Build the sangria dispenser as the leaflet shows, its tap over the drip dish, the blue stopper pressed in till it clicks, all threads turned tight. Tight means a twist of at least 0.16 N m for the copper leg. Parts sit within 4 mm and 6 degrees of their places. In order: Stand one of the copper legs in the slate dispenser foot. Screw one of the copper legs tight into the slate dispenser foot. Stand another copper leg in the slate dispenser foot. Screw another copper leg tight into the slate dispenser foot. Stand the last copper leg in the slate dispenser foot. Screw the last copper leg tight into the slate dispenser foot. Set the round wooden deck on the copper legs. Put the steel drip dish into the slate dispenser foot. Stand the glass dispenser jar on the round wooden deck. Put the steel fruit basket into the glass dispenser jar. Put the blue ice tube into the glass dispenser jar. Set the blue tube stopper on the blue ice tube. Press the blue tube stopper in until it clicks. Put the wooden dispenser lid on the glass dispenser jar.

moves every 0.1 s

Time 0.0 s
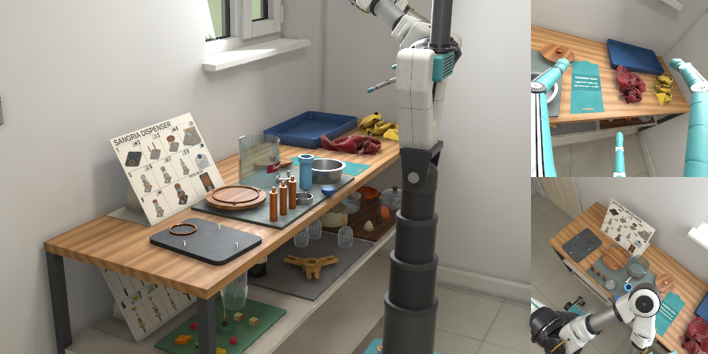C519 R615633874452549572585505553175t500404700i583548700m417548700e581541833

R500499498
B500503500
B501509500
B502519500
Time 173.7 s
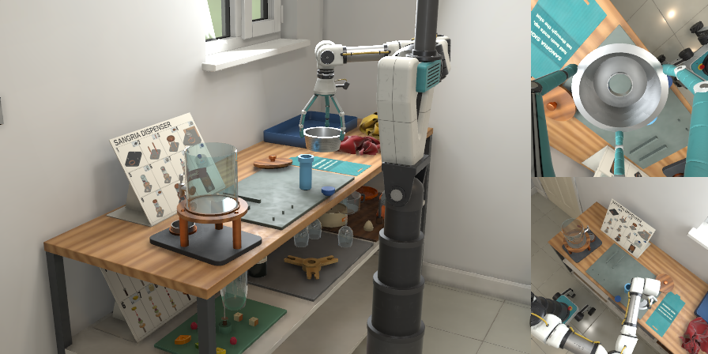C519 R552666849499600501478500403148t500420700i569540700m430540700e641589820

R468460451e481494506
R464470444
R463474441
R463476440
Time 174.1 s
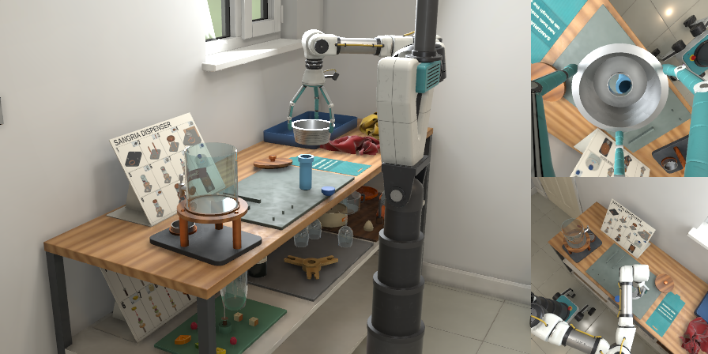C519 R540656831500600501478501403148t500420700i569540700m430540700e633588822

R462476440
R462476440
R462476440
R462476440
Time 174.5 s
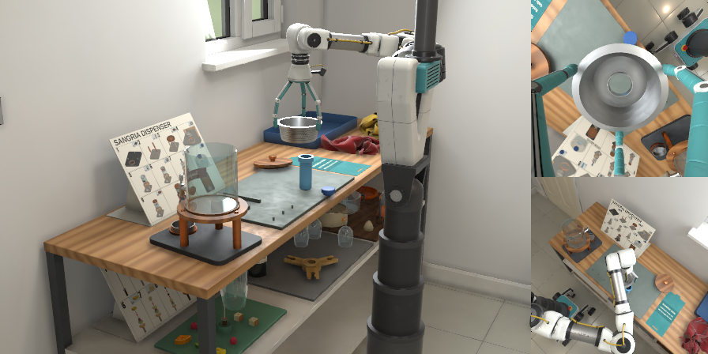C519 R528649812500600501478501403148t500420700i569540700m430540700e620588824

R462476441e452494501
R462477440
R462477440
R462476440
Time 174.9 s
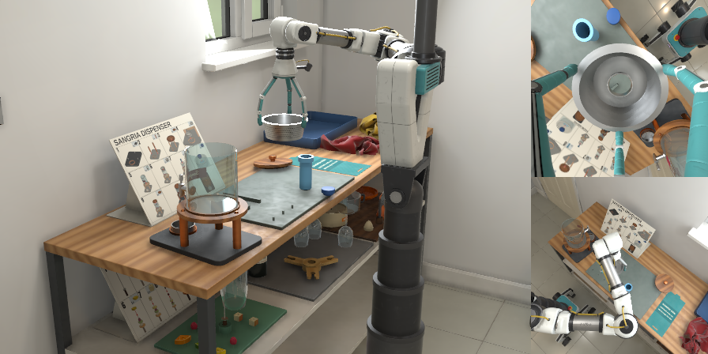C519 R516642795500600501478501403148t500420700i569540700m430540700e602586823

R463476440
R463476440
R463476440e443485482
R462476440e446475479
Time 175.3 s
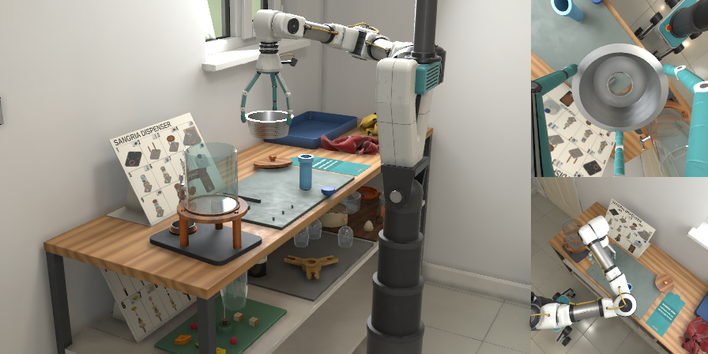C519 R502634773500600501478501403148t500420700i569540700m430540700e582583818

R462476440e447470475
R463478440e449473472
R462479440
R462482440
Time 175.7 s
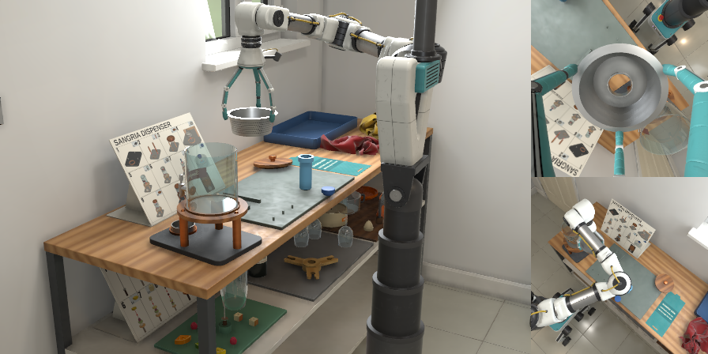C519 R491628756500600501478501403148t500420700i569540700m430540700e563573809

R461486439
R461491438
R461494437
R461497437e456494452
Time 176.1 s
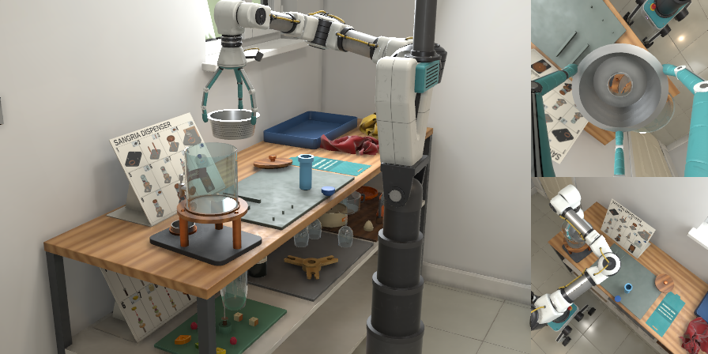C519 R476624734500600501478501403148t500420700i569540700m430540700e545570794

R461498438i475487502m525485503e458495449
R465499443e465495452
R471499453e472496458
R480499467499500501500
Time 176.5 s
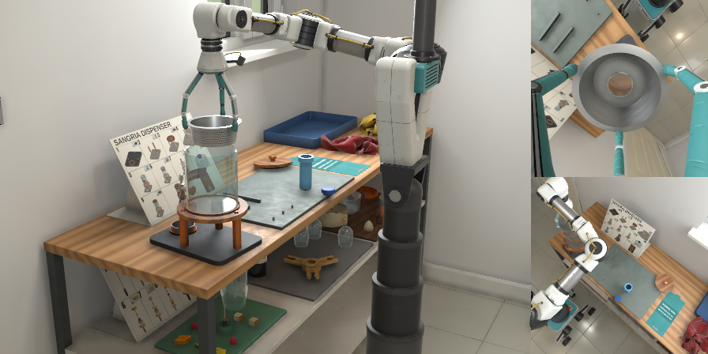C519 R465624716501600501478501403148t500420700i568540700m429540700e533568778

R490498482
hold
hold
hold
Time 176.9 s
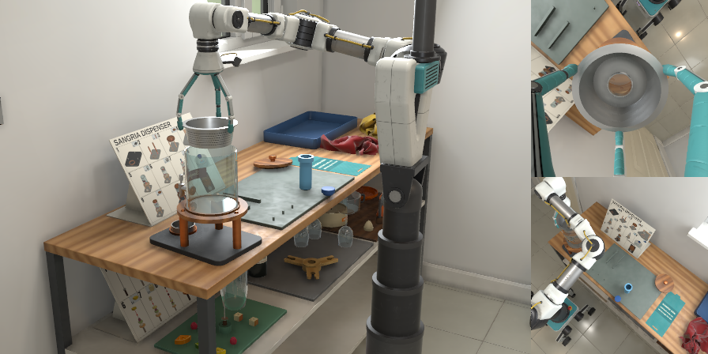C519 R463624713500600500478500403148t500420700i568540700m429540700e530568774

hold
R500506499
R500513500t499518502i476486503m526486503
R501518500
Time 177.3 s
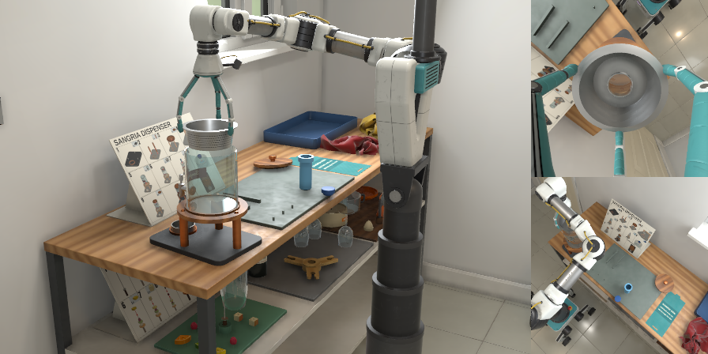C519 R463627714500600500478500403148t500420700i568540700m429540700e530569774

R501518500
R501522499
R501527498
R501531498
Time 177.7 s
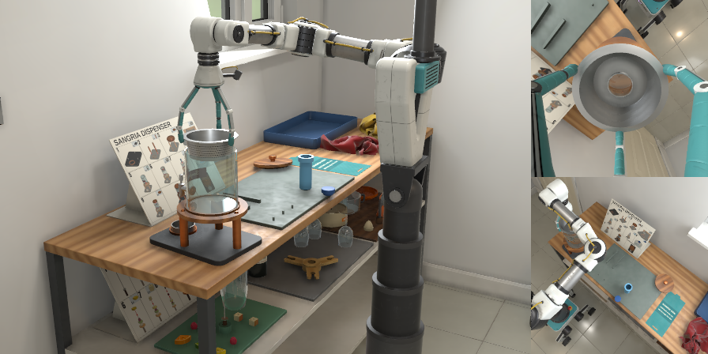C519 R463635714500600500478500403148t500420700i569540700m430541700e530573776

R501531498
R500524498
R501516498
R500508498t499517502
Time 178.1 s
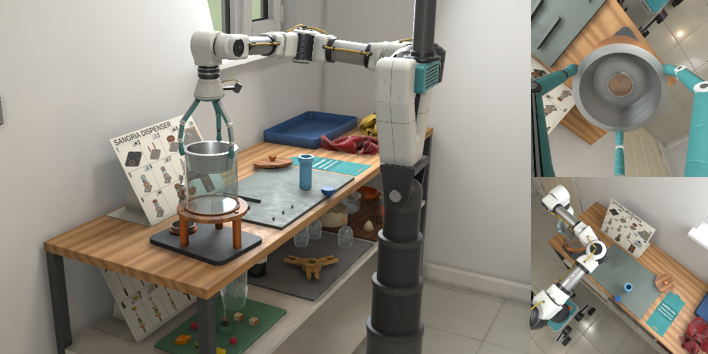C519 R463643714500600500478500403148t500420700i569540700m430541700e530579776

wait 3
Rt499513502i482490503m519489503
Rt500504501i494497501m506496501
Rt500499500i501500500m499500500
Rt500499500i501500500m499501500
Rt500499500i501501500m499501500
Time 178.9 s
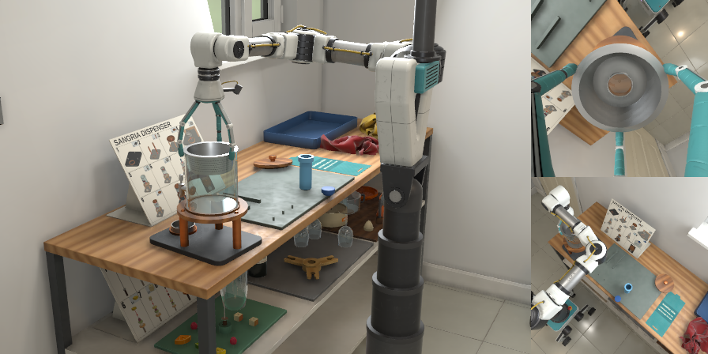C519 R463644714500600500478500403152t500418700i571541700m427542700e530579776

Rt500498500i501501500m499501500
Rt500494500i504503500m496502500
Rt500492500i506503500m494503500
Ri505502500m496502500
Rt500498500
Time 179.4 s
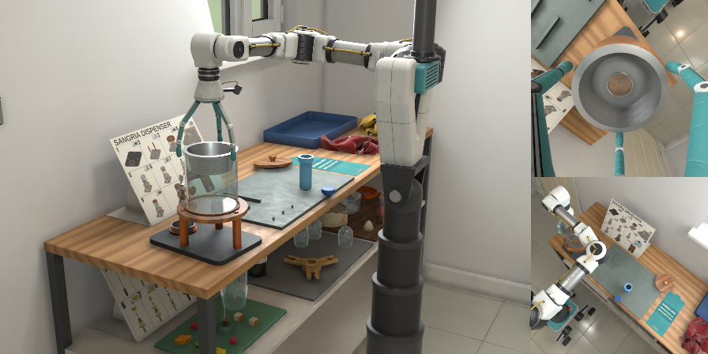C519 R463644714500600500478500403168t500409699i578545700m421545699e530579776

R501498498
R501490498
R501482498
R500475499e500485498
R500474498e500483497
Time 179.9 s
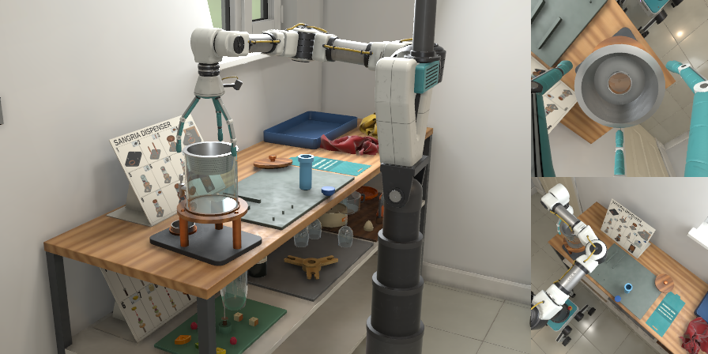C519 R463640714500600500478499403168t500409699i578545700m421545699e530577776

R500480499e500488498
R501489498
hold
hold
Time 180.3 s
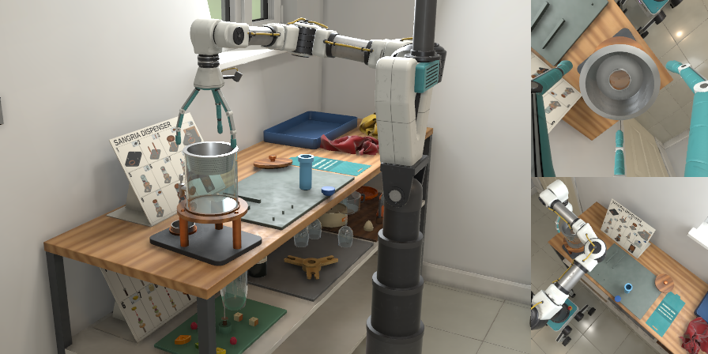C519 R463635714500600500478499403168t500409699i578545700m421545699e530574776

hold
R507499508t500503500i498499500m503499500
R514499518t500508500i493496500m507496500
R524500535t500512500i490494500m510494500
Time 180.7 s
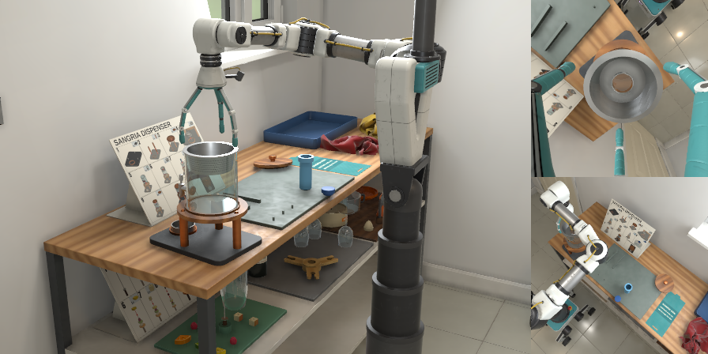C519 R465635717500600500478500403155t500416700i572542700m427542700e532574778

R531499547t500512500i490494500m510494500
R536500555t500512500i490494500m510494500e539501548
R539500557501499499500t500512500i490494500m510494500e542502547
R540501557t500512500i490494500m510494500e547502546
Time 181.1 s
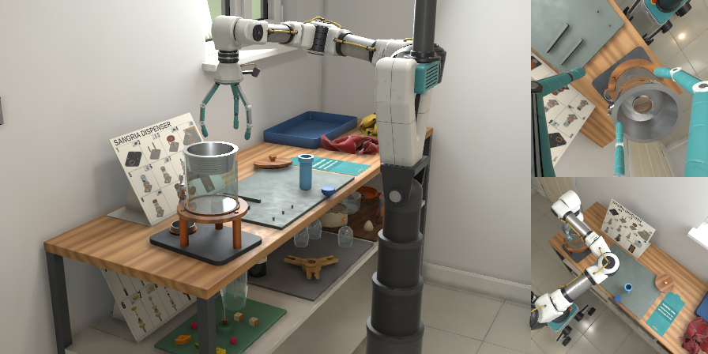C519 R475635733499600500478500402126t500431700i560535700m439535700e544575794

R539503557t500512500i490494500m510494500
R538509556t500512500i490494500m510494500
R538513556t500512500i490494500m510494500
R538517555t500512500i490494500m510494500
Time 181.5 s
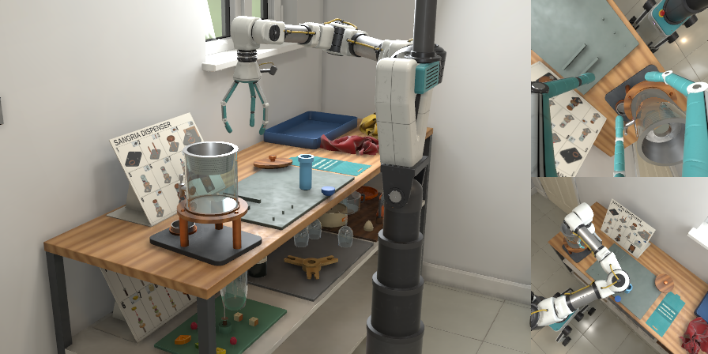C519 R489638755500600500479500402091t500450700i545526700m454526699e560578808

R538520555t500505500i490495500m510494500
R537521555t500505500i496498500m504498500e557514528
R537522554t500502500i499499500m501499500e559513525
R537521554500499500500t500509499i491495499m509495499e560511521
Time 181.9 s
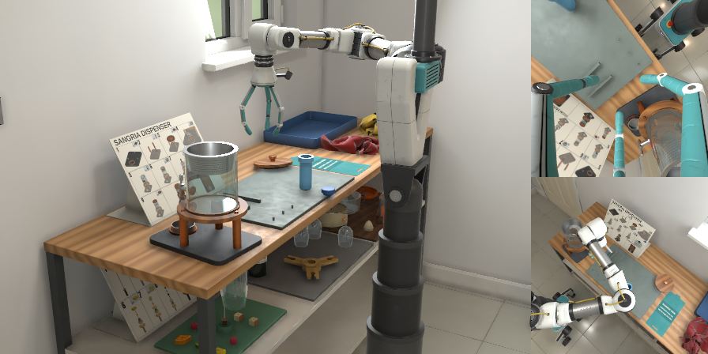C519 R501645774500600500479500402076t500456700i539522700m461522699e579582817

R537522554t500501500i498499500m502499500e558510517
R537522555
R537522555
R537521555
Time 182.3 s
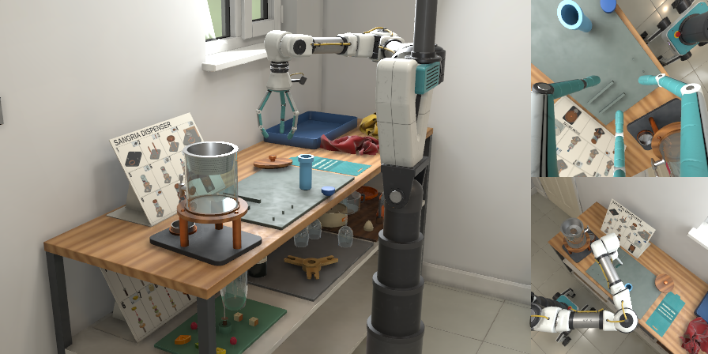C519 R514653793500600500479499402073t500457700i537521700m463521699e598586823

R537522554
R537522554
R537522555e550503500
R537521555
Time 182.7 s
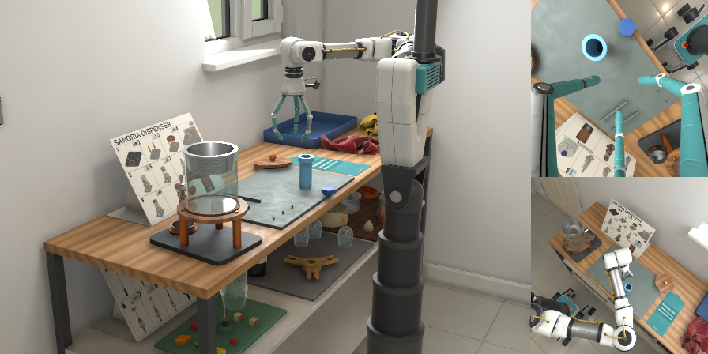C519 R526661811500600499479499402073t500457700i537521700m463521699e615589824

R536521553
R531518544
R524513534
R514507520
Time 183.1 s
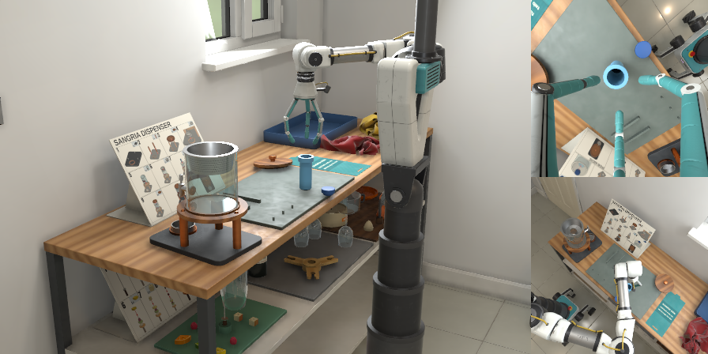C519 R535667825500600499479499402073t500457700i537521700m463521699e627589823

hold
hold
hold
hold
R500508498
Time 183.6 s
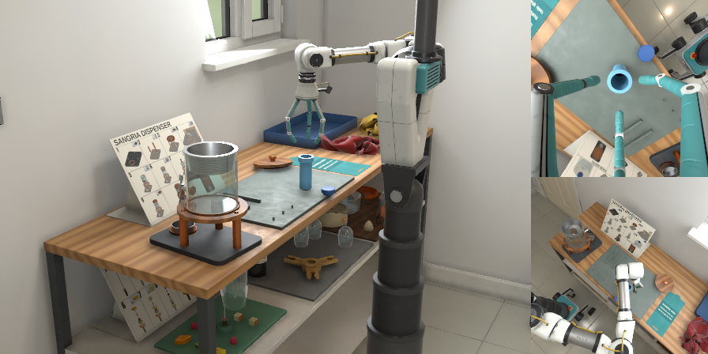C519 R536667828500600500479500402073t500457700i537521700m463521699e628589823

R500518498
R501529498
R501535499
R501535499
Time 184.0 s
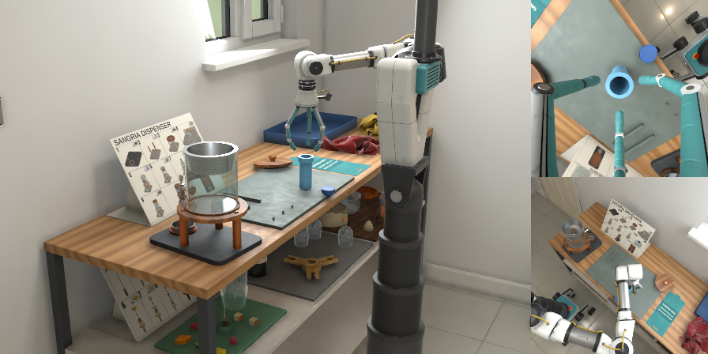C519 R536675828500600500479500402073t500457700i537521700m463521699e627592823

R501530499
R500519498
hold
hold
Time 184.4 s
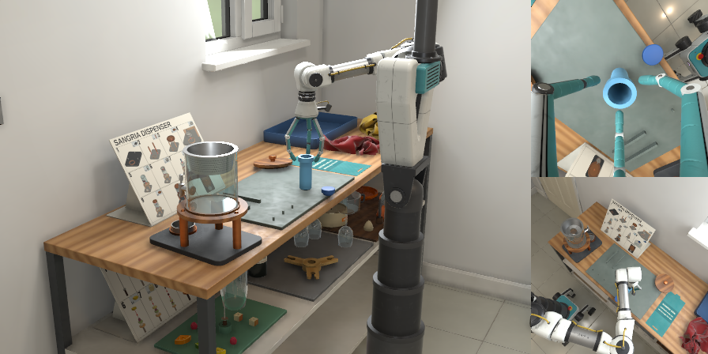C519 R536684828500600500479500402073t500457700i537521700m463521699e627594823

hold
hold
Rt500506500i495497500m505497500
Rt500511500i490494500m510494500
Rt500512500i490494500m510494500
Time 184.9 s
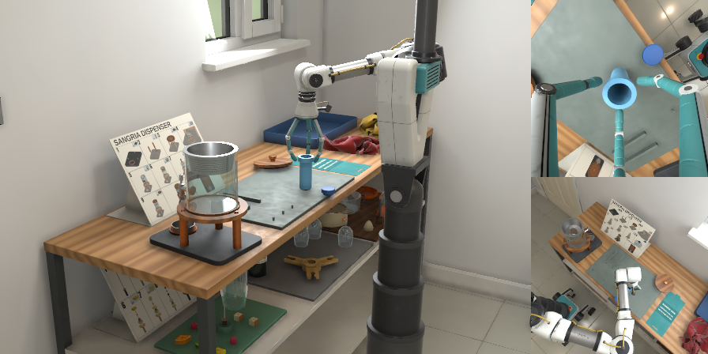C519 R536684828500600500479500402061t500464700i532518700m468518700e627594823

Rt500504499i495497499m505497499
Rt500510498i487493497m513492497
Rt500518495i478487493m523487493
Rt500522494i474485491m527485491
